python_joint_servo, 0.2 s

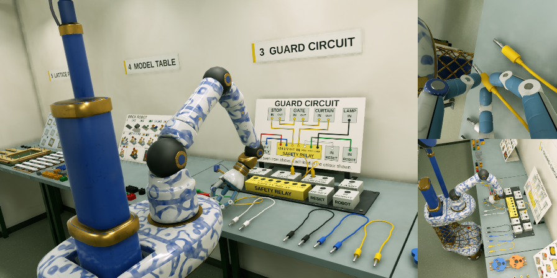R joints -5 53 -6 105 24 70 7, 340 85 780, -67 31 -68, 62 -28 -74, 14, tips 0 -18 146, 13 4 146, -12 4 146. Torso joints 499. Base. Camera -553 -697 1322, 73 64 -24, 63 -77 -12
arm.servo_j([-0.093, 0.918, -0.098, 1.832, 0.425, 1.214, 0.115])
arm.gripper.move(0.014)
arm.move_thumb(0.000, -0.018, 0.146)
arm.move_index(0.013, 0.004, 0.146)
arm.move_middle(-0.012, 0.004, 0.146)
torso.move(0.499)
base.move(0.000, 0.000, 0.000)

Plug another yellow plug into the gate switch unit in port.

arm.servo_j([-0.123, 0.798, -0.123, 1.849, 0.367, 1.230, 0.132])
arm.gripper.move(0.000)
arm.move_index(0.006, 0.003, 0.143)
arm.move_middle(-0.004, 0.003, 0.143)
